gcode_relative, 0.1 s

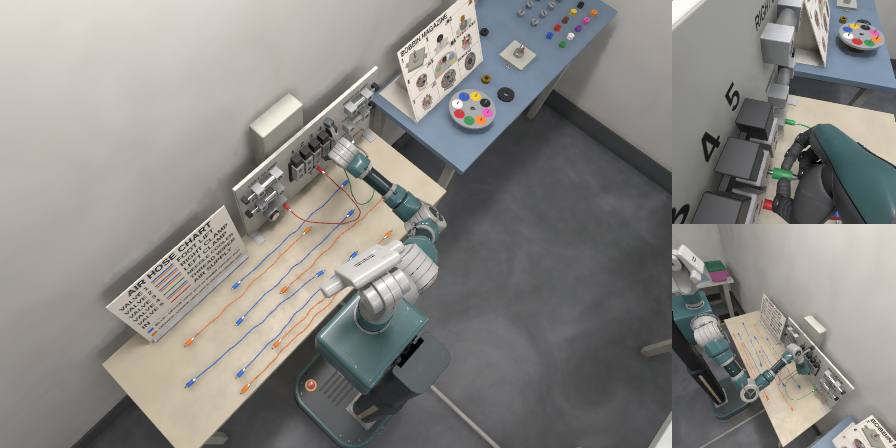R 536 -409 195, 49 25 -83, -12 -93 -35, 1, tips 16 35 106, 19 57 108, 7 45 63, -10 43 56, -22 42 51. Base. Camera -30 269 1702, 23 -31 -92, -73 -68 4

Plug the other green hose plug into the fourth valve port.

G91 G1 X0.0 Y-0.7 Z-0.4 A0.1 B0.2 C-0.1 S0.3
M100 (thumb) 0.1 1.1 -2.1
M100 (index) -0.3 -1.0 -1.1
